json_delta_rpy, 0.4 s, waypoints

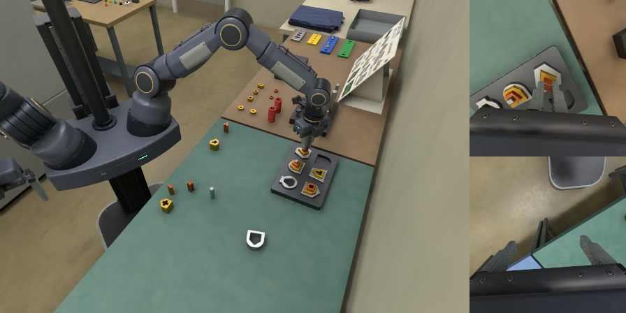R 352 -272 240, 0 0 -100, 0 100 0, 110. L 460 571 70, 0 0 -100, 11 99 0, 12. Base. Camera 950 -57 807, -58 38 -72, 55 83 -1

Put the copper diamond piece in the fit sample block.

{"right": {"position": {"x": -0.2, "y": -0.4, "z": 0.0}}, "left": {"position": {"x": -0.1, "y": -0.7, "z": -15.2}, "rotation": {"roll": 0.4, "pitch": -0.2, "yaw": 0.0}, "grip": 0.24}, "base": {"forward": 0.1, "left": -0.1, "turn_left": 0.0}}
